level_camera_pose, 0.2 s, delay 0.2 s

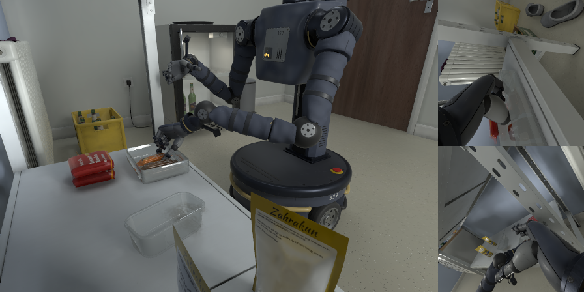R -129 110 1024, 48 11 -87, -88 3 -48, 96, tips 15 -12 123, 21 106 124, 4 106 125, -13 107 122, -28 104 102. L -203 373 844, -53 75 -39, 61 1 -79, 17, tips 15 -25 124, 15 -69 125, 6 -44 73, -10 -40 65, -22 -40 58. Camera 781, -1 37 93, 100 2 0
R468528506548511413412503452096t500500500i500500500m500500500r500500500l500500500 L449593461447575461561501421017t500500500i500500500m500500500r500500500l500500500

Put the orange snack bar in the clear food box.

L449589461447575461561502421002t501493499i501507499m500500496r500500496l501500496
